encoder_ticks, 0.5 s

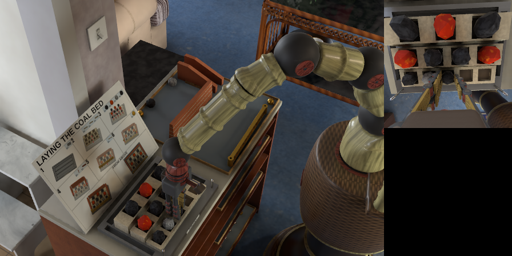R joints -30 28 30 81 0 41 44, 571 314 59, 0 0 -100, -25 -97 0, 33. Torso joints 219. Base. Camera 297 1135 1369, 18 -65 -73, -96 -28 1
1706,2362,2392,2965,2047,2518,2554,33,219,0,0,2048

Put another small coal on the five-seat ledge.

1705,2364,2392,2964,2046,2519,2555,48,219,0,0,2048
